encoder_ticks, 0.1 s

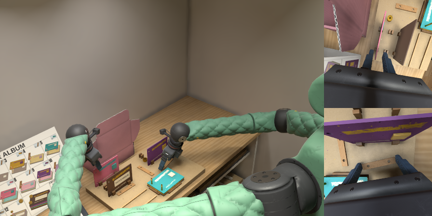R joints 65 17 -81 95 -129 79 49, 788 147 861, 31 16 -94, 46 -89 1, 96. L joints 65 66 -67 93 -87 75 -50, 814 482 967, 14 -31 -94, -95 -30 -4, 26. Torso joints 717. Camera -368 818 1942, 75 -42 -51, -50 -87 -2
2791,2239,1127,3124,578,2952,2602,96,2792,2797,1281,3107,1060,2900,1484,26,717

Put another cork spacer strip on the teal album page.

2791,2239,1127,3124,578,2952,2602,86,2792,2797,1281,3107,1060,2900,1483,26,717
